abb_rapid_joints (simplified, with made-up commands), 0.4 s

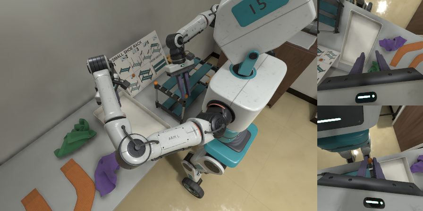R joints 112 4 -91 93 -40 80 106, 246 102 289, -47 18 -87, 35 94 0, 20. L joints 135 65 -115 95 -71 105 58, 421 396 318, 0 0 -100, -50 87 -1, 42. Torso joints 371. Base. Camera -21 598 960, 39 -43 -81, -76 -65 -2
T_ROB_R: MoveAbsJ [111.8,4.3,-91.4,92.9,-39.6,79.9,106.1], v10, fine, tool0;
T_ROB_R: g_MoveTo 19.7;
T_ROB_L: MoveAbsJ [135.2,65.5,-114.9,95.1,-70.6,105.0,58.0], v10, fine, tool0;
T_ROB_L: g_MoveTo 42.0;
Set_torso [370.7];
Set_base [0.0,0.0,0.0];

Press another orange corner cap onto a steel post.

T_ROB_R: MoveAbsJ [111.1,3.8,-92.1,93.2,-40.4,78.8,106.0], v30, fine, tool0;
T_ROB_R: g_MoveTo 0.0;
